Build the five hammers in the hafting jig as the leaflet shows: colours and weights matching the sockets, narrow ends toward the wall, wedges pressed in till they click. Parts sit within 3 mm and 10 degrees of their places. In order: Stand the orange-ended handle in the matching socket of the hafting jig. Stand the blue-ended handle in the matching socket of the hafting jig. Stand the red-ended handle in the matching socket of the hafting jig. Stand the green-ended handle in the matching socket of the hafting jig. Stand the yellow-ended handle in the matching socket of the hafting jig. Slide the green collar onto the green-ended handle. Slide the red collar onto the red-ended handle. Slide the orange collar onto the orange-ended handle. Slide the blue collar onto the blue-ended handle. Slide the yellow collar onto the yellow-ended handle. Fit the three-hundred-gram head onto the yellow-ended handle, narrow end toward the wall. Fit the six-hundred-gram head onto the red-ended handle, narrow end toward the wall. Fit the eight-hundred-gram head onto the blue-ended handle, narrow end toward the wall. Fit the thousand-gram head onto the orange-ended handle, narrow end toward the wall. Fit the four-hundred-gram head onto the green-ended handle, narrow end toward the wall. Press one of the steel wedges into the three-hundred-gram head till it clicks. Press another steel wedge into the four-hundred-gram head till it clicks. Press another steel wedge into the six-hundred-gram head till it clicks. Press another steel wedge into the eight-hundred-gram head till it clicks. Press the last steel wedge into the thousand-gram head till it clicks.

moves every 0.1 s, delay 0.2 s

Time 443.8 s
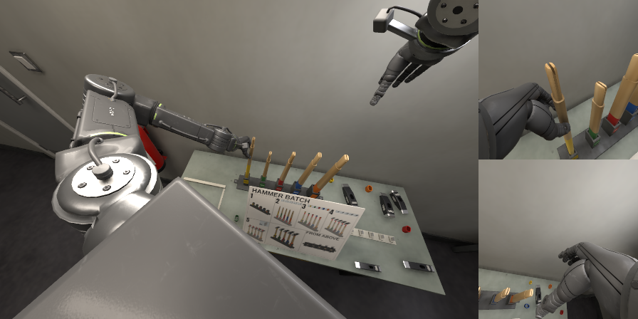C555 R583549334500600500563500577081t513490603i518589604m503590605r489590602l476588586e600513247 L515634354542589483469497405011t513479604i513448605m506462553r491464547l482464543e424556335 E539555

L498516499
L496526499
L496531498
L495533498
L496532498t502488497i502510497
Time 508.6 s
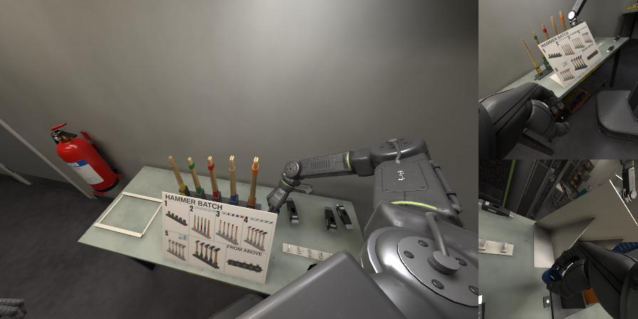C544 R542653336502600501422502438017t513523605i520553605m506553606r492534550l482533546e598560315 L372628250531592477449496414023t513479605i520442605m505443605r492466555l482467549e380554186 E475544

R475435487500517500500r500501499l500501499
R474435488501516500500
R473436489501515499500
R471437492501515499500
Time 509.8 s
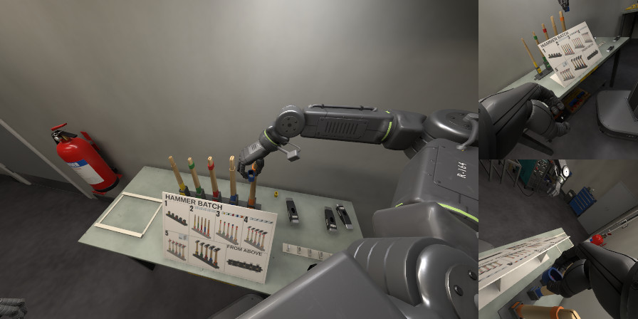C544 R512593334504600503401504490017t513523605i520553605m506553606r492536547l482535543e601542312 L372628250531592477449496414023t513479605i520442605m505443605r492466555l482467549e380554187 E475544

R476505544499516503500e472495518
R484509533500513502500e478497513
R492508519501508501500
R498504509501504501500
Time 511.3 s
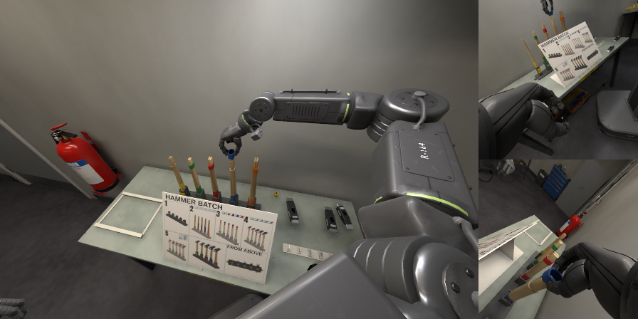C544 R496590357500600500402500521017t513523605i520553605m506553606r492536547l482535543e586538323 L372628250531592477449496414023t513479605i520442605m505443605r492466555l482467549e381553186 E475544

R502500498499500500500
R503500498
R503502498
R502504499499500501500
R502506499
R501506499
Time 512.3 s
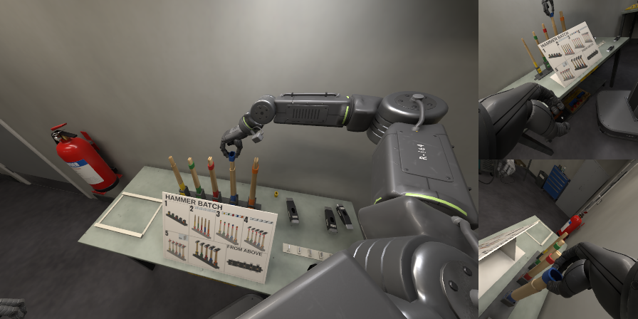C544 R497593357499600498402500521017t513523605i520553605m506553606r492536547l482535543e587539323 L372628250531592477449496414023t513479605i520442605m505443605r492466555l482467549e381553186 E475544

R501507499
R501507500
R501507500
R501507499
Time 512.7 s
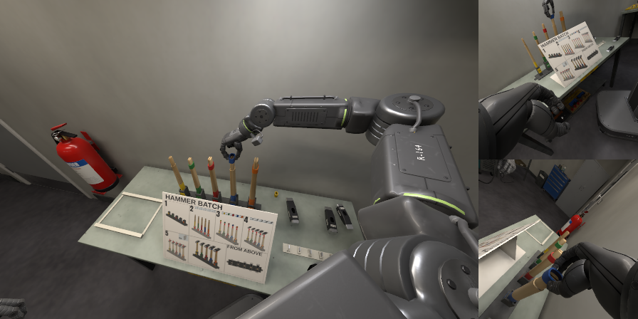C544 R496595357499600498402500521017t513523605i520553605m506553606r492536547l482535543e587540323 L372628250531592477449496414023t513479605i520442605m505443605r492466555l482467549e381553186 E475544

R501506499
R502506499
R502507499
R502507499
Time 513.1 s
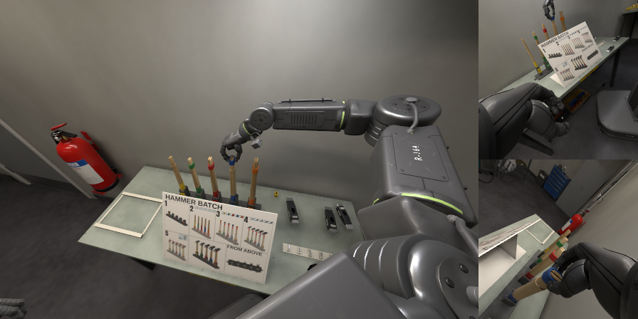C544 R496598357499600498402500521017t513523605i520553605m506553606r492536547l482535543e586541323 L372628250531592477449496414023t513479605i520442605m505443605r492466555l482467549e381553186 E475544

R501507499
R501506499
R501507499
R501507499
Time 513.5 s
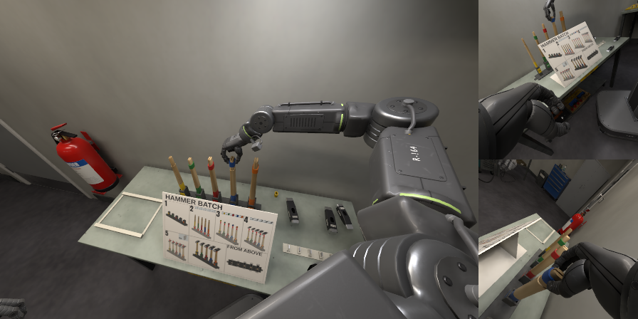C544 R497600357499600498402500521017t513523605i520553605m506553606r492536547l482535543e586542323 L372628250531592477449496414023t513479605i520442605m505443605r492466555l482467549e381553186 E475544

R501507499
R501506500
R501506500
R501507499
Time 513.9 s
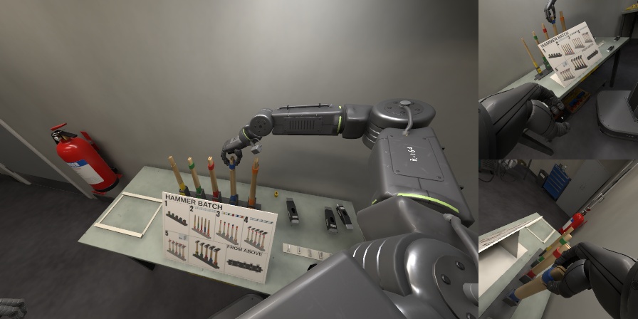C544 R497603357499600498402500521017t513523605i520553605m506553606r492536547l482535543e586543323 L372628250531592477449496414023t513479605i520442605m505443605r492466555l482467549e381553186 E475544

R501506499
R501504499
hold
hold
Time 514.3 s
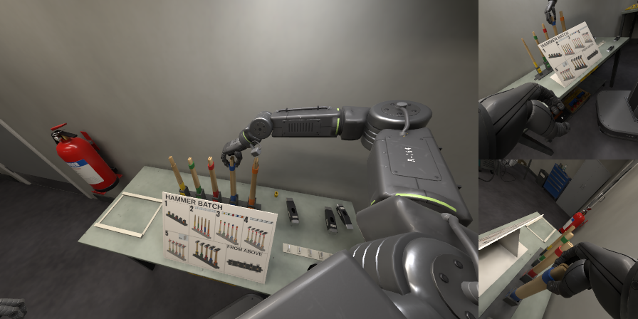C544 R496605357499600498402500521017t513523605i520553605m506553606r492536547l482535543e586544324 L372628250531592477449496414023t513479605i520442605m505443605r492466555l482467549e381553186 E475544

Rt501510497i500496499m499495498
R502499499t500502500i500499500m500499500
Rt500499500i500501500m500501500
R501497499t500499500i500502500m500502500
R501488500t500499500i500502500m500502500e499494500
R501475500t500501500i499500500m500499500e499487499
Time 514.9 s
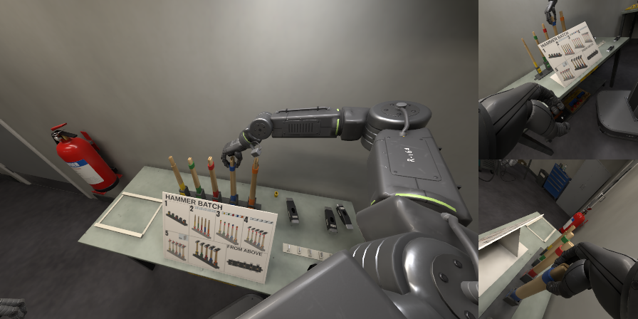C544 R497605357499600498402500521020t513522605i520554606m506554606r492536547l482535543e586544324 L372628250531592477449496414023t513479605i520442605m505443605r492466555l482467549e381553186 E475544

R501463500t500497500i500503500m500503500e502484497
R504458502501499499500t500495500i500506500m500507500r500500503l500500502
R513465513503499499500r500499503l500499503
R525480527505499498500t500498500r500499506l501498505
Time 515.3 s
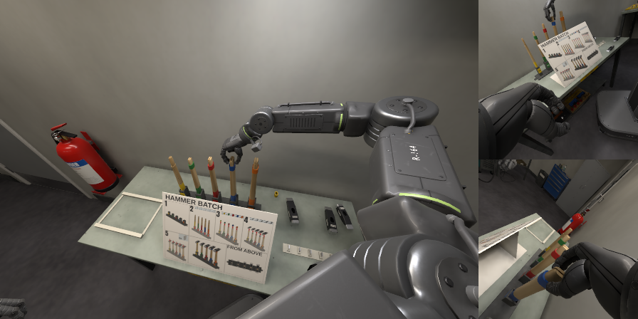C544 R497601357499600498402500521021t513521605i519556606m506555606r492536547l482535543e586541323 L372628250531592477449496414023t513479605i520442605m505443605r492466555l482467549e381554186 E475544

R532507536507499499500l500499503
R533531537508500499500r500499504l500500503
R530550532509500500500r500500502
R527559526509501501500e506521498
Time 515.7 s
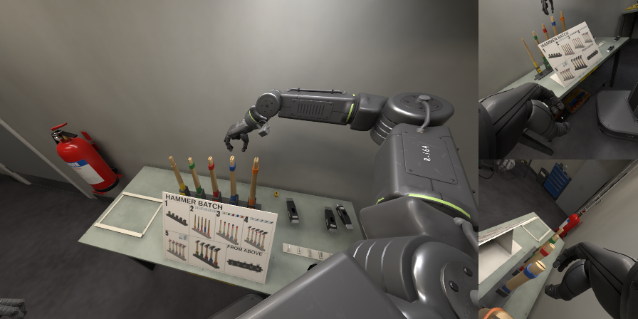C544 R503591364501600503402500520032t512517605i520561606m506562606r492534553l482533547e589540322 L372628250531592477449496414023t513479605i520442605m505443605r492466555l482467549e381554187 E475544

R524564518509501502500r500500501l501499501e504523499
R523566513509501502500e502523499
R523568507508500502500
R525568504508500502500
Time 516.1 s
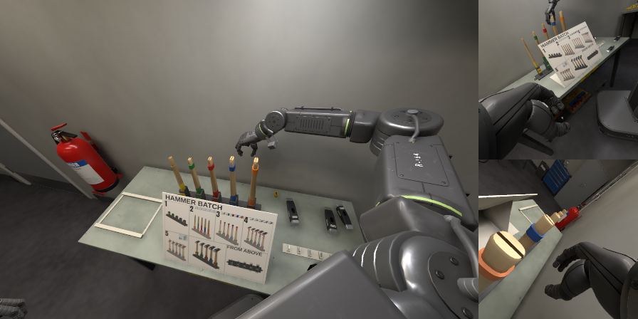C544 R512610374500599513402497521032t512517605i520562606m506562606r492534555l482533549e591548321 L372628250531592477449496414023t513479605i520442605m505443605r492466555l482467549e380554186 E475544

R527568500507499501500
R530567497507499501500
R533564494506498500500
R537561492506498499500
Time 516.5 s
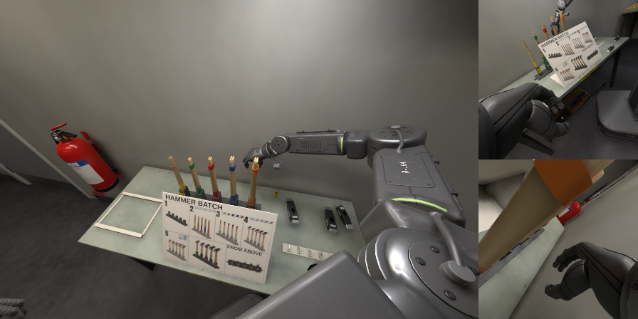C544 R520633377498598521402494520032t512517605i520562606m506562606r492534555l482532550e592557320 L372628250531592477449496414023t513479605i520442605m505443605r492466555l482467549e380553186 E475544

R542558491505497497500
R546555491504496496500
R549550491503496496500
R549544492502495495500e503527484
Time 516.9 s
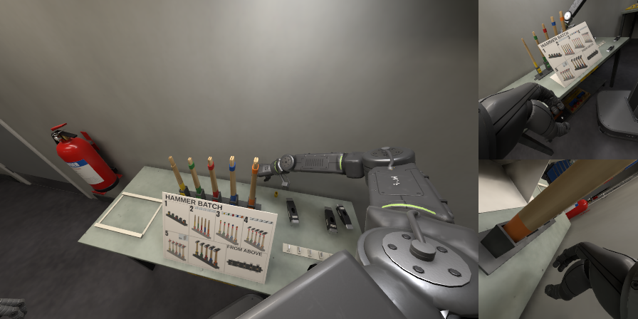C544 R530652376498596527402493517032t512517605i520562606m506562606r492534555l482532550e594570315 L372628250531592477449496414023t513479605i520442605m505443605r492466555l482467549e380553186 E475544

R543535494502496495500e501520489
R533526497502496496500e498515494
R520515498
hold
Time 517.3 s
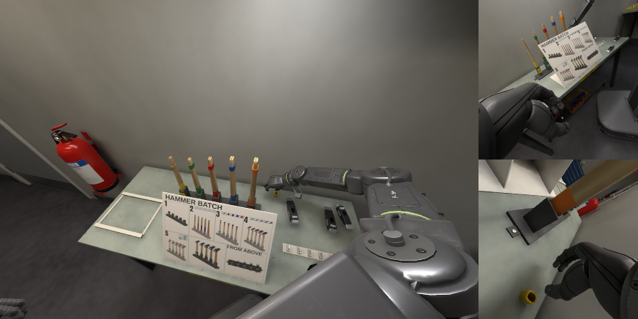C544 R546669373501595530401498512032t512517605i520562606m506562606r492534555l482532550e596580309 L372628250531593477449496414023t513479605i520442605m505443605r492466555l482467549e380554186 E475544

hold
hold
hold
hold
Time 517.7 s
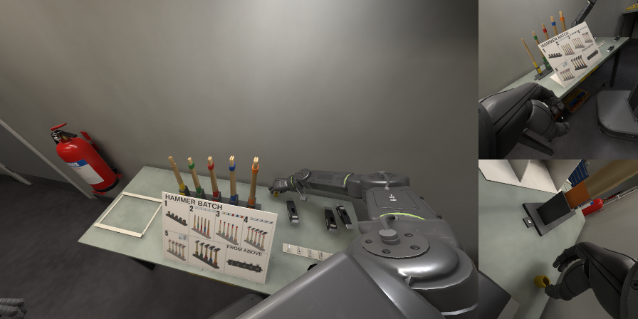C544 R553674372503595531400500509032t512517605i520562606m506562606r492534555l482532550e596582308 L372628250531592477449496414023t513479605i520442605m505443605r492466555l482467549e380553186 E475544

hold
R500499500
R499499500
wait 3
R502509502
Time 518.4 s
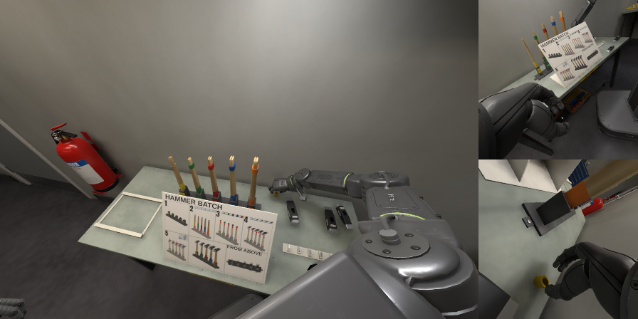C544 R553674373503595531400500509032t512517605i520562606m506562606r492534555l482532550e596582308 L372628250531592477449496414023t513479605i520442605m505443605r492466555l482467549e380553186 E475544

R503517503499499500500t500504500i500496500m500496500
R503523504t500507500i500494500m500494500
R502521505i500494500m500494500e480524497
R502514503t500506500i500494500m500494500
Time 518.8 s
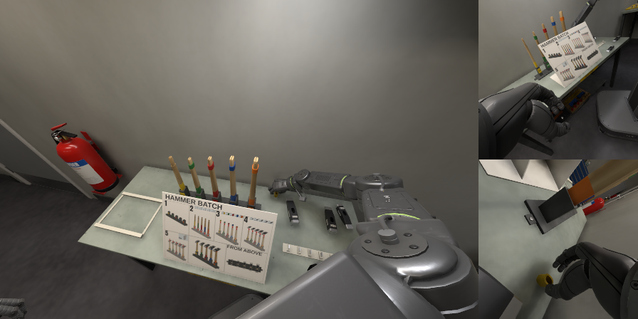C544 R553676373503595531400500509031t513518605i520561606m506561606r492534555l482532550e594585309 L372628250531593477449496414023t513479605i520442605m505443605r492466555l482467549e380553186 E475544

Rt500506500i500494500m500494500
R501501499t500506500i500494500m500493500
Rt500502499i500498499m500498499
Rt501508498i500497499m500497498r500500499
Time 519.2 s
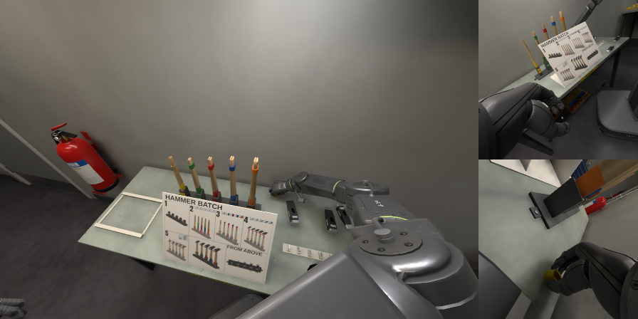C544 R554682375503595530400500508015t512525605i520553606m506553606r492534555l482532550e589591308 L372628250531592477449496414023t513479605i520442605m505443605r492466555l482467549e380554186 E475544

R500498500t502513496i499495498m499495497r500500498l500500498
R500488500t502516495i499493498m499493497r500500497
R498475500l501500498
R491460498501499501500i499492498m500492497r500500498l501500498
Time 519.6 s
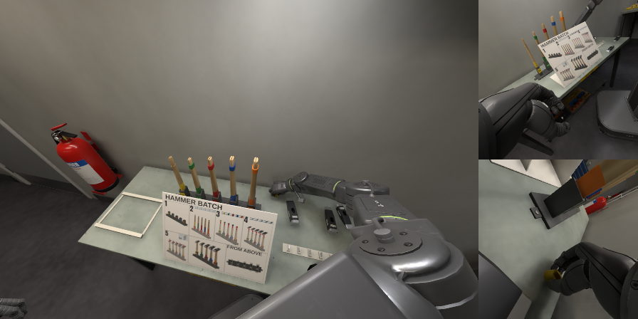C544 R554682375503595530400500509013t513526605i520552606m505552606r492534554l482533549e589591308 L372628250531592477449496414023t513479605i520442605m505443605r492466555l482467549e380554186 E475544

R482449497501497501500r500500498
R473442496500496502500i498492497r499500498l500500498
R468439496500496502500e515462506
R464438497499496503500r500500498l500500498e509465508
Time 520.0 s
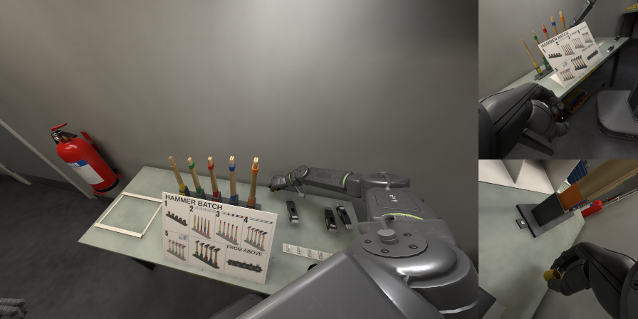C544 R551671374502595531400500507012t513527605i521552606m505552606r492534552l483533546e595583308 L372628250531592477449496414023t513479605i520442605m505443605r492466555l482467549e380554186 E475544

R463439499500496503500
R461439500500496503500
R460441501500496502500r500501498l500501499
R458441502500496502500
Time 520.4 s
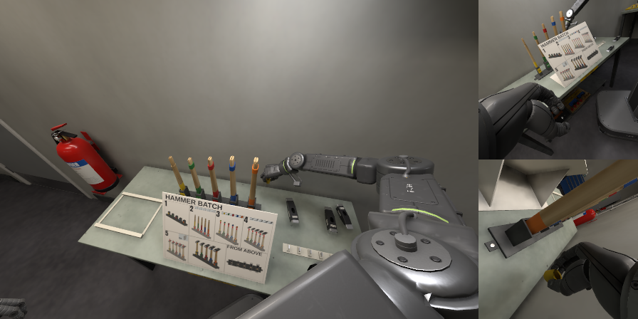C544 R538648374498595531400497502012t513527605i520552605m505552606r492534549l483533544e600570310 L372628250531592477449496414023t513479605i520442605m505443605r492466555l482467549e380554186 E475544

R457443503500497502500
R455445504500498502500t501513496i499493498m500494497r499501499l500501500
R454447505500498502500t501511497i499494499m500495498e480487519
R452449506e475488521
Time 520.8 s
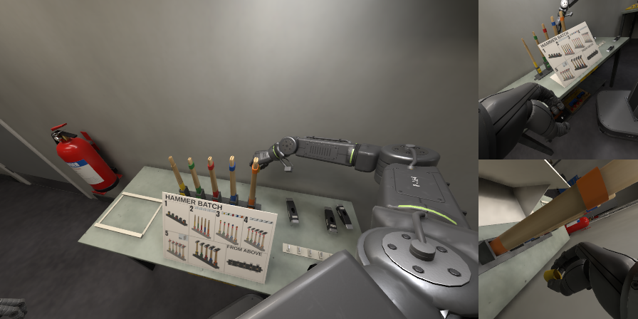C544 R525630375495595531400496498012t513527605i520552605m505552606r492534548l482534543e598564313 L372628250531592477449496414023t513479605i520442605m505443605r492466555l482467549e380554186 E475544

R449451506r500501499l500501499e471488522
R446454506501500501500e464490524
R443458506501501501500e461489523
R440463506501502501500
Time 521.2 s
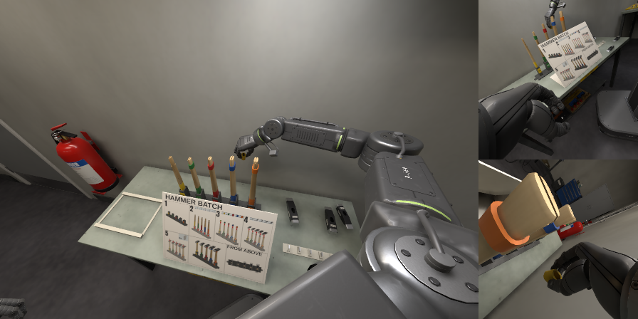C544 R506610377493595531400494497013t513526605i520552606m506552606r491536547l482535543e591560320 L372628250530592477449496414023t513479605i520442605m505443605r492466555l482467549e380553186 E475544

R437469504500503500500
R434476502500504500500t501513496i499493498m499494498
R432482500500506499500t501514495i499493497m499493497
R431489497501507499500t502515495i499492497e436491513
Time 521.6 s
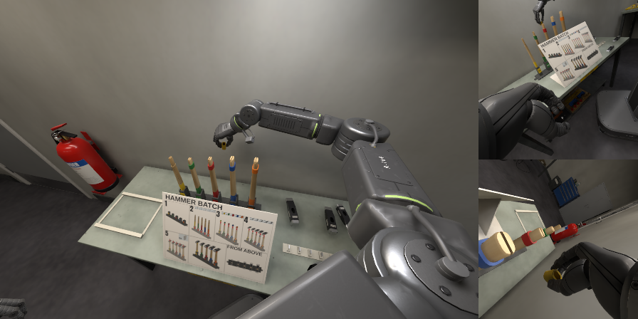C544 R485598379494595531400494499013t512526605i520552606m506552606r491536547l482535542e576557328 L372628250530592477449496414023t513479605i520442605m505443605r492466555l482467549e381553186 E475544

R430495494501508499500e435490508
R431503490501508498500
R432509486500509498500
R435513483500509498500
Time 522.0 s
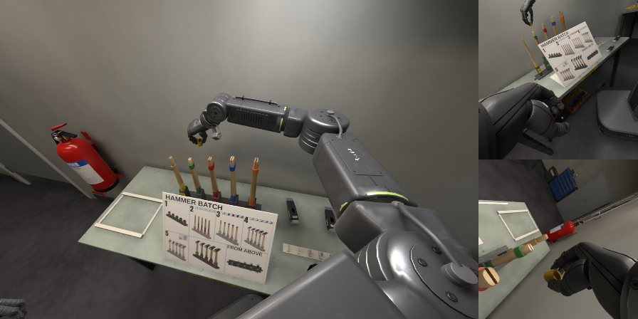C544 R464595379498595531400496506012t512527605i520551606m505552606r491536547l482535542e555553333 L372628250530592477449496414023t513479605i520442605m505443605r492466555l482467549e381553186 E475544

R440517482500509498500
R452518483500507498500
R466516486500505499500
R482511491
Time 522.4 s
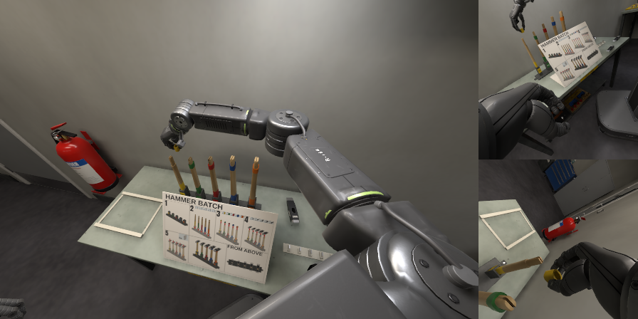C544 R439599374505595530402500518012t512527605i520551606m505552605r491536547l482535542e532553332 L372627250531592477449496414023t513479605i520442605m505443605r492466555l482467549e381553186 E475544

hold
R500502498t502511497i499494498m500495498
hold
hold
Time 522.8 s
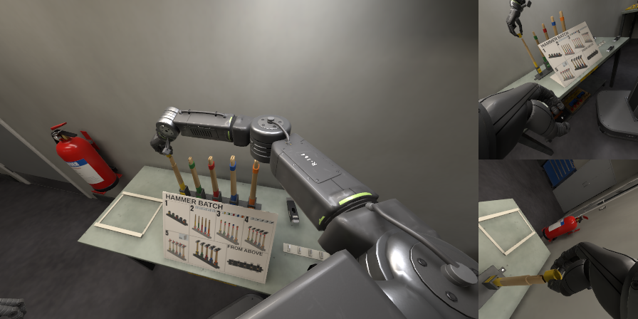C544 R432602371507595530402500521012t512527605i520551606m505552606r491536547l482535542e522555329 L372627250531592477449496414023t513479605i520442605m505443605r492466555l482467549e381553186 E475544

hold
R501499499
R502499499499504501500
R504499500496509503500
R505501500495511504500
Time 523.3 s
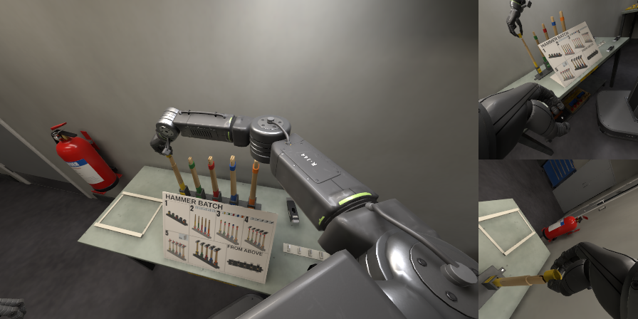C544 R432603371506595530402500521013t512526605i520551606m505552606r491536547l482535542e522555329 L372627250531592477449496414023t513479605i520442605m505443605r492466555l482467549e381553186 E475544

R504503499496508503500
R503505499e499501499
R502506499e496501499
R502506499e497501499
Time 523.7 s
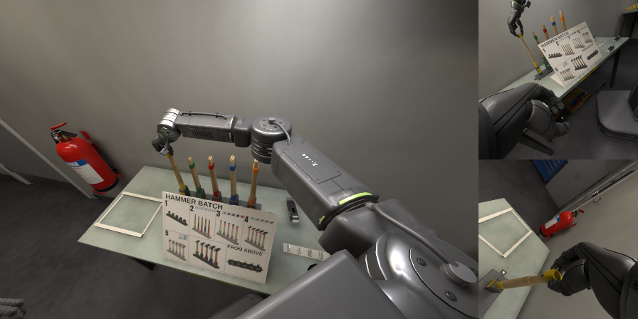C544 R432603371506597525405498531013t512526605i520551606m505552606r491536547l482535542e523555329 L372627250531592477449496414023t513479605i520442605m505443605r492466555l482467549e381553186 E475544

R502507499
R502506499
R502506499
R502506499
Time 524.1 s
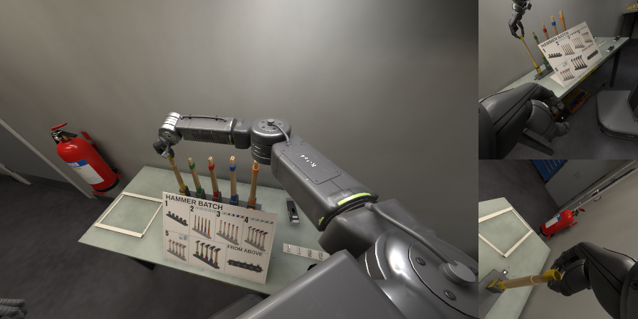C544 R433606371506597524405498532013t512526605i520551606m505552606r491536547l482535542e523556329 L372628250531592477449496414023t513479605i520442605m505443605r492466555l482467549e381553186 E475544

R502507499
R501507499
R501507499
R501506499
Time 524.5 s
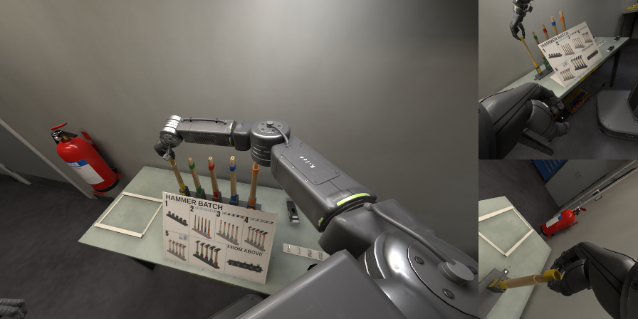C544 R433609371506597524405498532013t512526605i520551606m505552606r491536547l482535542e523558329 L372628250531592477449496414023t513479605i520442605m505443605r492466555l482467549e381553186 E475544

R502506499
R502506499
R502506499
R502506499
